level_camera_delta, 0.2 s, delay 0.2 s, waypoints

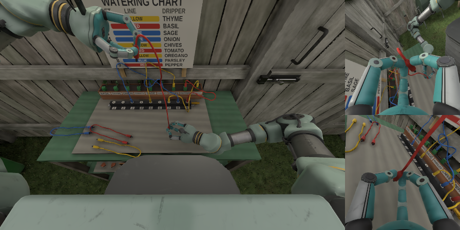R -9 540 323, -79 30 53, 57 4 82, 5, tips 0 -21 145, 5 1 147, -4 1 146. L -87 138 332, 94 35 -3, -4 3 -100, 8, tips 0 25 131, 5 1 132, -5 1 132. Base. Head 0 53. Camera 632, 0 80 60, 100 0 0

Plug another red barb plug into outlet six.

R500500500500500500542t500532479i460478453m540478453 L498500500500500500509t500492496i481507483m519507484 B500592500 E500500
